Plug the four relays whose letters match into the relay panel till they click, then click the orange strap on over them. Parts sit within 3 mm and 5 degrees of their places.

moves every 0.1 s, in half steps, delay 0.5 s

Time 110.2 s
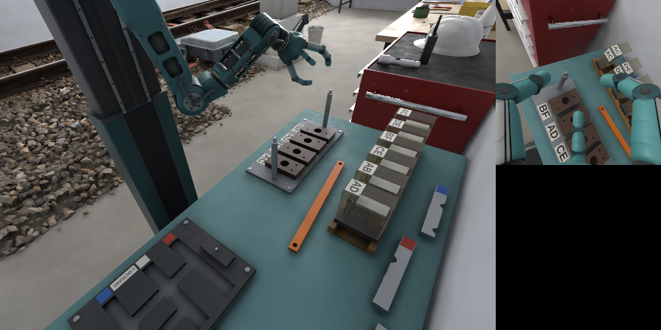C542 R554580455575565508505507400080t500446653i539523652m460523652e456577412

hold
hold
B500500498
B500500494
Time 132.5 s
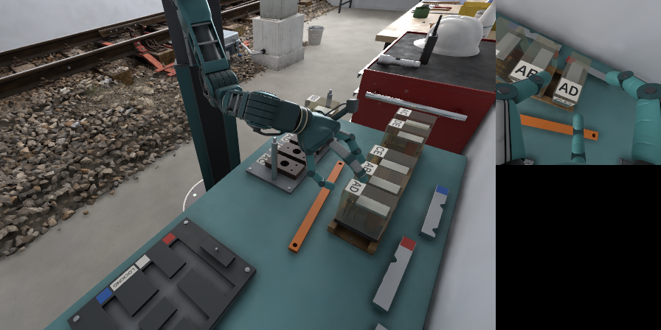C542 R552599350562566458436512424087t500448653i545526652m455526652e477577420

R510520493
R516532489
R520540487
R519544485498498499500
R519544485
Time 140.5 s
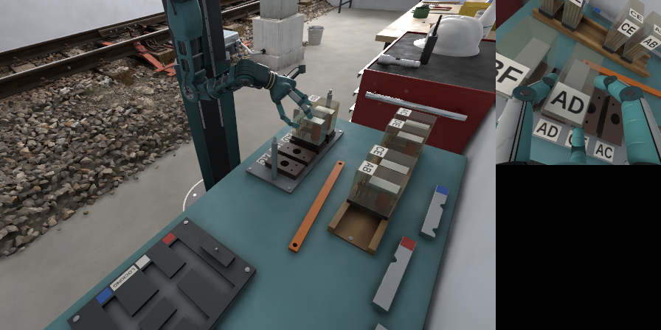C542 R542612437564565458439509421063t500459659i531518657m463522657e444602481

Ri525515499m473516497
Rt500501500i517510498m481511496
R498506499i500500499m502499500
Ri492495501m512493502
Ri490494501m514492502
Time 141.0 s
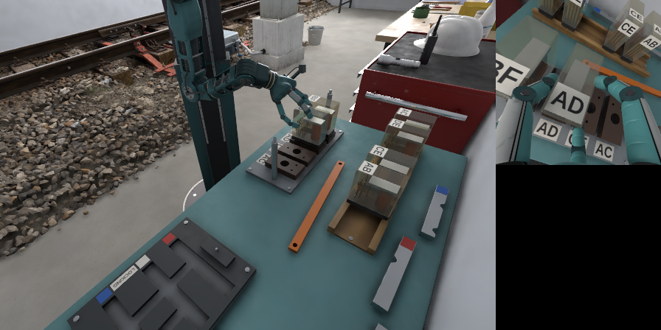C542 R542612437564565458439509421064t500459660i531518657m462522658e444602481

Ri493496501m510494501
hold
hold
R496486495t500497495i495497495m508495495
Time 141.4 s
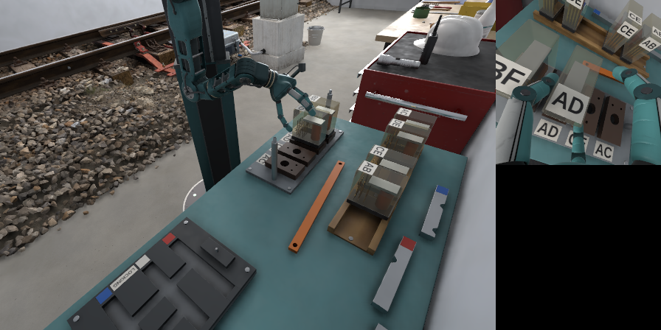C542 R543611437564564458439509421102t500458660i555532656m437536655e444602481

R496470492t500489490i500500495m503498495
R504460485t500488489
R513466477t500490490
R530474455t500497499
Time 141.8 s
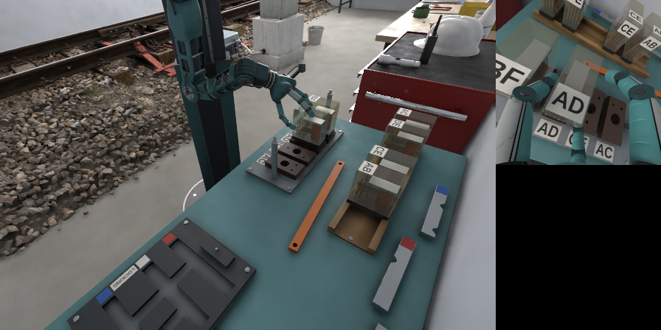C542 R543612437564564458439510421084t500458660i545526658m451528657e444602481

R546482434t500502504
R557486415
R562488409502502501500
R562488406
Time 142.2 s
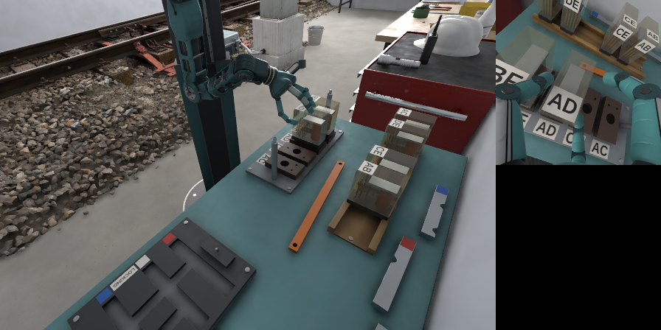C542 R542607436564564458439509421084t500449651i543525653m457525653e447602480

R563488408503502500500
R563488408503502500500
R561488408
R559488409500502500500
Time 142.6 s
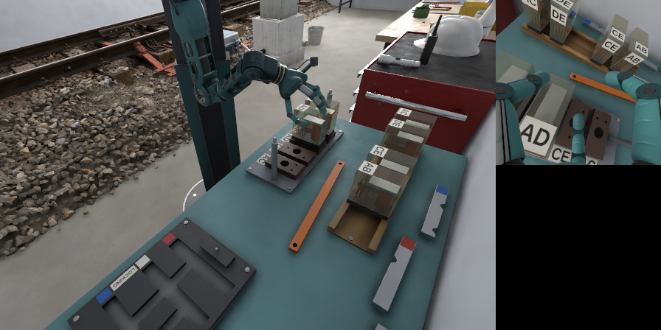C542 R550603423564565458439510421088t500447652i545526653m455526652e460602470

R556490414500502500500
R549492429
R539498446
R525506464
